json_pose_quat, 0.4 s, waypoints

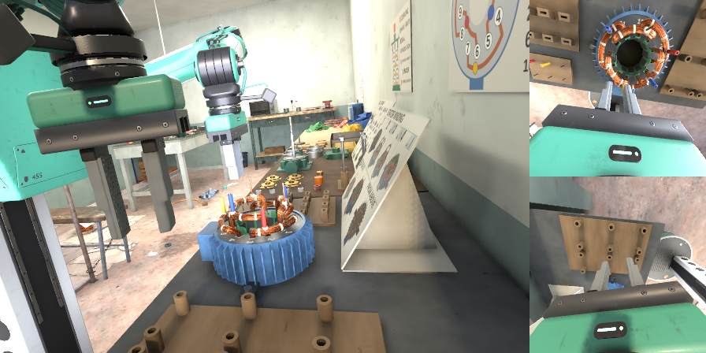R 569 -342 1032, 1 0 -100, -96 -26 -1, 32. L 536 20 990, 2 2 -100, -1 -100 -2, 21. Base. Camera 749 -571 1122, -25 94 -23, 97 22 -13
{"right": {"position": [0.569, -0.342, 1.032], "rotation": [0.003, -0.795, 0.607, -0.003], "gripper": 0.032}, "left": {"position": [0.536, 0.020, 0.990], "rotation": [0.009, -1.000, 0.006, -0.008], "gripper": 0.021}, "base": [0.000, 0.000, 0.000]}

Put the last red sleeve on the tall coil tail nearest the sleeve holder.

{"right": {"position": [0.568, -0.342, 1.033]}, "left": {"position": [0.519, 0.167, 0.941], "rotation": [0.004, -1.000, 0.006, -0.001]}}
